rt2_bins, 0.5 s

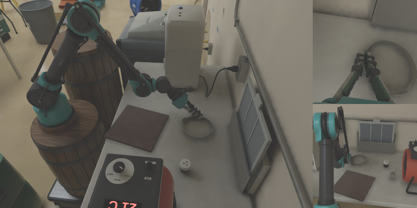R 139 724 21, 12 75 -64, 99 -16 0, 4. Camera 949 622 828, -73 -11 -67, -13 99 -3

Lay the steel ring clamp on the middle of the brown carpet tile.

0 135 87 178 129 129 93 254
